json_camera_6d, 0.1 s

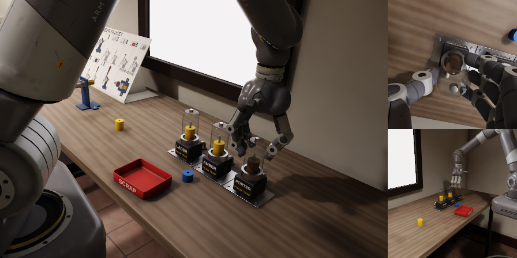R 155 45 739, -6 90 43, -83 -28 48, 44, tips 0 -32 176, 30 26 177, 0 35 179, -30 25 177. Camera 485, 6 -90 -43
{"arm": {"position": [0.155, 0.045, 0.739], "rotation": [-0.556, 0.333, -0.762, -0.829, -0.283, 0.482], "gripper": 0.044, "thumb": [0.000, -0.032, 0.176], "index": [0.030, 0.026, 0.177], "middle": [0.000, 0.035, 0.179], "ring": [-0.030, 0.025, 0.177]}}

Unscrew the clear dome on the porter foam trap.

{"arm": {"position": [0.154, 0.045, 0.739], "rotation": [-0.326, 0.388, -0.862, -0.943, -0.195, 0.269], "gripper": 0.029, "thumb": [0.000, -0.029, 0.175], "index": [0.030, 0.026, 0.177], "middle": [0.000, 0.030, 0.178], "ring": [-0.030, 0.025, 0.177]}}
